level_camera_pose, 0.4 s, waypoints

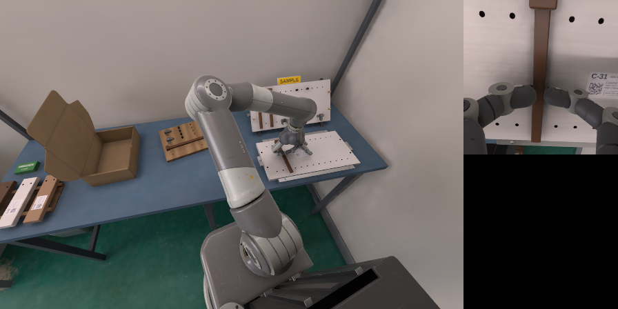R 271 704 545, 0 100 0, 98 0 20, 8, tips 0 -17 158, 30 124 157, 0 14 160, -30 121 160. Base. Head -23 53. Camera 746, 0 79 61, 100 0 0
R568676386500600500598500520008t500500500i500500500m500500500r500500500 B500500500 E500500

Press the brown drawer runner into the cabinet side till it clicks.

R568676386500600500598500520000t500506500i500501499m500493500r500503496 E501500
